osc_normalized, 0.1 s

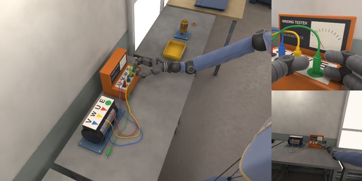R 941 -48 110, 66 75 3, 75 -66 4, 24, tips 0 -24 159, 15 22 160, -15 22 160. Camera 196 654 1099, 47 -44 -76, -70 -71 -2

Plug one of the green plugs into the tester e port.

[-0.056, -0.024, 0.012, -0.068, -0.023, 0.000, 0.67, 0.000, 0.000, 0.000, 0.000, -0.007, 0.000, 0.000, 0.000, 0.000]
